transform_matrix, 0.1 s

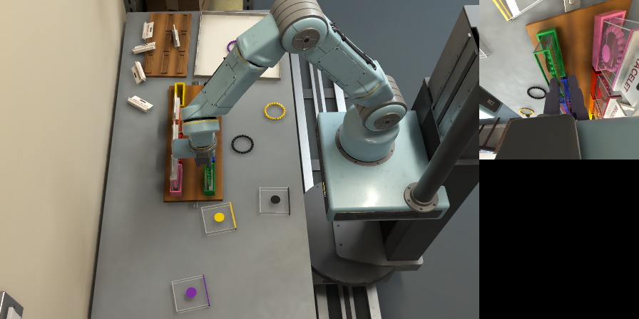R 508 96 93, -1 -3 -100, 100 0 -1, 13. Base. Camera 442 833 1281, -2 -53 -85, -100 3 0
matrix: 0.004 1.000 -0.015 0.508 1.000 -0.005 -0.030 0.096 -0.030 -0.014 -0.999 0.093; gripper: 0.013
base: 0.000 0.000 0.000

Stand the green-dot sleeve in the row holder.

matrix: 0.004 1.000 -0.015 0.507 1.000 -0.005 -0.030 0.096 -0.030 -0.015 -0.999 0.094; gripper: 0.014
